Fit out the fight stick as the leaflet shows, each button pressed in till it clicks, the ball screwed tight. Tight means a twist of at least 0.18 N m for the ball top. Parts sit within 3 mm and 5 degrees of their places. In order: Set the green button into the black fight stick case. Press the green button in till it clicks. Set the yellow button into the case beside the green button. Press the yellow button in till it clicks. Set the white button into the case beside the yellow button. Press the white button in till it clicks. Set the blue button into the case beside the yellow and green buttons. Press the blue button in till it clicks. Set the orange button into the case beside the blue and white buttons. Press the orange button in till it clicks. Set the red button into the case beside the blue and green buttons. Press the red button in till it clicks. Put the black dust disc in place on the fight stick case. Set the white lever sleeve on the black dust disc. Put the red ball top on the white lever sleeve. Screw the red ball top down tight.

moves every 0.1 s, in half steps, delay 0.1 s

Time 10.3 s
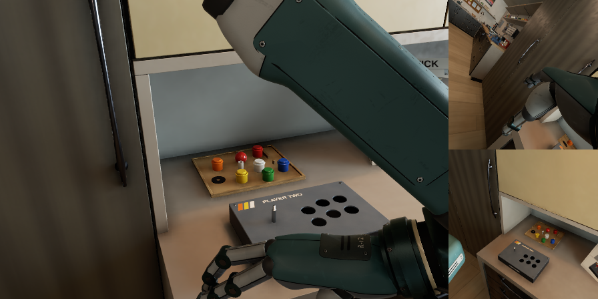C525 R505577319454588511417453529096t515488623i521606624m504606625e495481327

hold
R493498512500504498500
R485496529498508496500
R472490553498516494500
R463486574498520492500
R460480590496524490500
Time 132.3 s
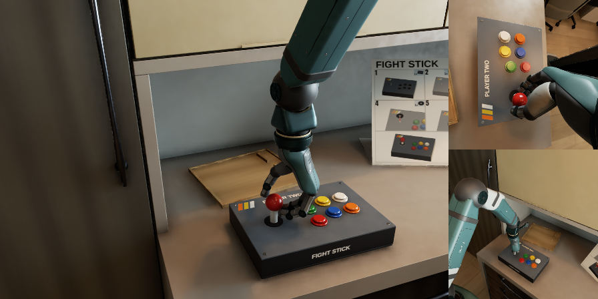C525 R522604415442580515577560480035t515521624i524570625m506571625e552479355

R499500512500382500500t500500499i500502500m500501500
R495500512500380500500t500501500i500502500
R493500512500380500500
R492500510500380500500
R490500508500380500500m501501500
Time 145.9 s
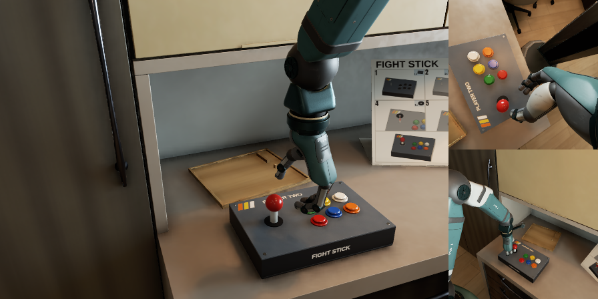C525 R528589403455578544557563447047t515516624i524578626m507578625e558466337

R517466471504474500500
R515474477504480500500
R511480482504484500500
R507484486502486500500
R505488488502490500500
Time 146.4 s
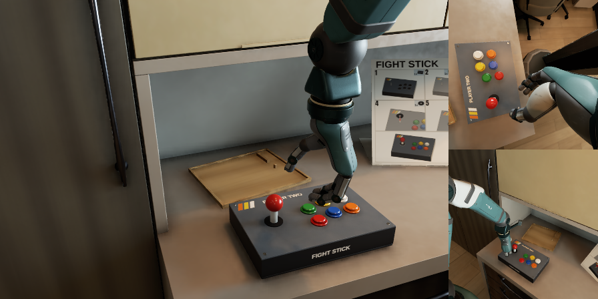C525 R531582397447576538565565461047t515516624i524578626m507578625e564461328

R504492494
R502498498500498500500
hold
hold
hold
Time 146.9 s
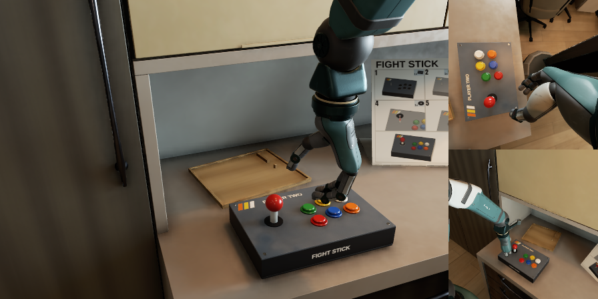C525 R532581396446576537566565462047t515516624i524578626m507578625e564461326

hold
hold
hold
hold
hold
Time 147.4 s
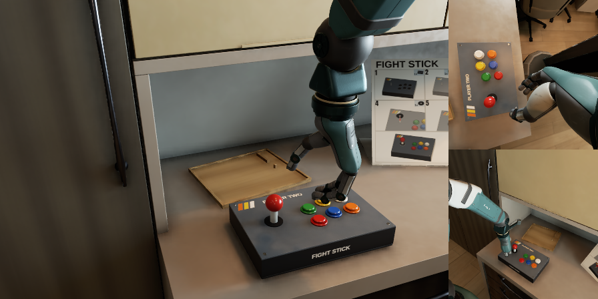C525 R532581396446576537566565462047t515516624i524578626m507578625e564461326

hold
hold
hold
hold
hold
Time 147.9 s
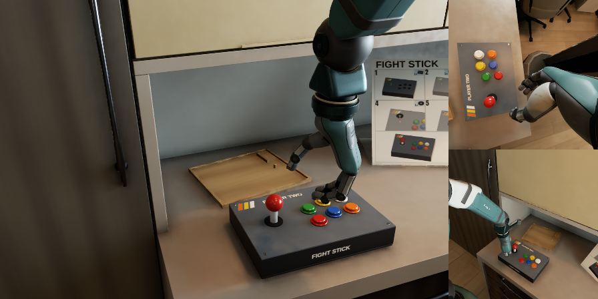C525 R532581396446576537566565462047t515516624i524578626m507578625e564461326

done
